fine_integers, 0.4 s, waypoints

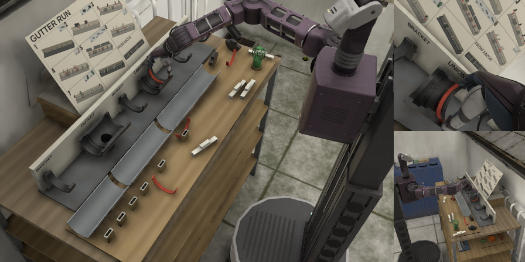R 645 -164 110, -1 -5 -100, 97 -25 0, 77, tips 12 -6 104, 18 83 105, 3 83 105, -10 84 102, -23 82 89. Base. Camera 187 924 1116, 18 -63 -75, -96 -29 2
64485,-16442,11044,24546,19068,-592,7669,1223,-618,10409,1755,8329,10496,345,8293,10536,-1024,8414,10171,-2303,8217,8880,0,0,0

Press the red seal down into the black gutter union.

64553,-16447,10669,24541,19053,-598,7364,1301,-333,10475,1749,8335,10493,346,8313,10535,-1029,8396,10174,-2340,8334,8821,7,0,0
